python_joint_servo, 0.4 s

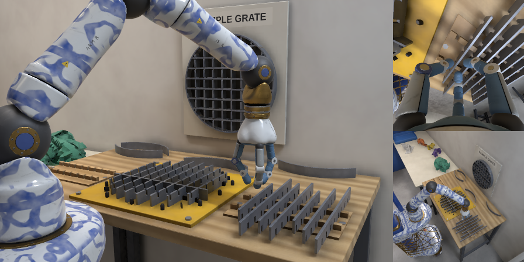R joints 21 35 -16 92 11 55 47, 484 -266 73, 0 1 -100, 5 -100 -1, 23, tips 0 -19 147, 17 9 147, -17 10 147. Torso joints 518. Base. Camera -335 -613 354, 84 52 -18, 53 -85 -2
arm.servo_j([0.360, 0.612, -0.281, 1.607, 0.198, 0.956, 0.812])
arm.gripper.move(0.023)
arm.move_thumb(0.000, -0.019, 0.147)
arm.move_index(0.017, 0.009, 0.147)
arm.move_middle(-0.017, 0.010, 0.147)
torso.move(0.518)
base.move(0.000, 0.000, 0.000)

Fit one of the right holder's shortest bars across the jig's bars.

arm.servo_j([0.364, 0.646, -0.289, 1.601, 0.210, 0.922, 0.839])
arm.move_thumb(0.000, -0.020, 0.147)
arm.move_index(0.017, 0.010, 0.146)
arm.move_middle(-0.018, 0.010, 0.147)
